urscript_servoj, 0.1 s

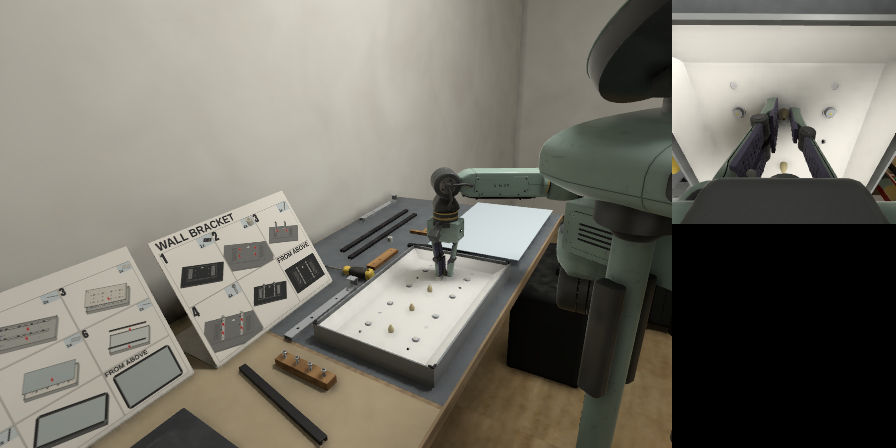R joints 59 101 -78 121 -74 94 -57, 626 22 34, 0 0 -100, -86 -51 0, 15. Torso joints 548. Base. Camera -188 630 548, 88 -33 -34, -38 -92 -9
servoj([1.0309, 1.7672, -1.3646, 2.1121, -1.2964, 1.6417, -0.9897])
rq_move(223)
set_torso([0.548])
set_base([0.000, 0.000, 0.0000])

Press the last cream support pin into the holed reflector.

rq_move(210)
